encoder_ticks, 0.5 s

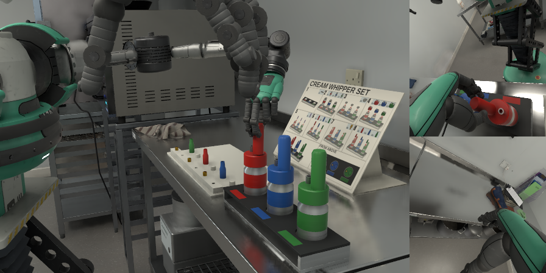R joints 121 96 -74 121 -91 100 -146, 339 -404 397, -1 0 -100, 98 -19 -1, 96, tips 15 -12 123, 21 106 124, 4 106 125, -13 107 122, -28 104 102. L joints 96 36 -93 53 129 -101 -102, 525 223 203, 0 0 -100, 55 83 0, 22, tips 16 -28 124, 24 -64 125, 6 -65 125, -10 -43 56, -22 -42 51. Torso joints 348. Base. Camera 351 -692 426, 5 97 -25, 100 -6 -3
3428,3138,1204,3430,1015,3189,386,96,15,-12,123,21,106,124,4,106,125,-13,107,122,-28,104,102,3140,2458,991,2649,3517,896,882,22,16,-28,124,24,-64,125,6,-65,125,-10,-43,56,-22,-42,51,348,0,0,2048

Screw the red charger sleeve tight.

3431,3136,1208,3429,1017,3193,387,96,15,-12,123,21,106,124,4,106,125,-13,107,122,-28,104,102,3176,2626,965,2894,3508,1164,1250,30,16,-24,124,24,-69,125,6,-70,125,-10,-43,56,-21,-42,51,346,0,0,2048
